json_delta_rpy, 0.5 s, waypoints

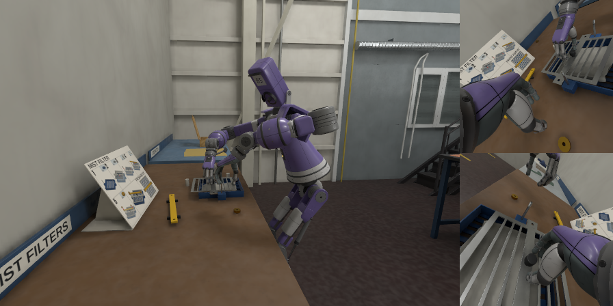R 474 61 57, 0 0 -100, 26 97 0, 42, tips 15 18 124, 24 75 126, 6 75 125, -10 40 66. L 403 328 137, 0 0 -100, -87 50 0, 46, tips 15 -16 124, 21 -77 125, 4 -77 126, -13 -78 122. Base. Camera 483 1318 465, -9 -98 -19, -100 9 0

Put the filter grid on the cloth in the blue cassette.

{"right": {"position": {"x": -12.1, "y": 0.8, "z": 0.1}, "rotation": {"roll": 0.0, "pitch": 0.1, "yaw": 0.0}, "grip": 0.42, "thumb": {"thumb_x": 0.1, "thumb_y": 2.0, "thumb_z": 0.0}, "index": {"index_x": 0.0, "index_y": -1.4, "index_z": 0.0}, "middle": {"middle_x": 0.0, "middle_y": -1.4, "middle_z": 0.0}, "ring": {"ring_x": 0.0, "ring_y": 0.0, "ring_z": 0.1}}, "left": {"position": {"x": 0.0, "y": 0.0, "z": 0.2}, "thumb": {"thumb_x": 0.1, "thumb_y": 0.1, "thumb_z": 0.0}, "index": {"index_x": -0.1, "index_y": -0.5, "index_z": -0.1}, "ring": {"ring_x": 0.0, "ring_y": -0.1, "ring_z": 0.0}}}
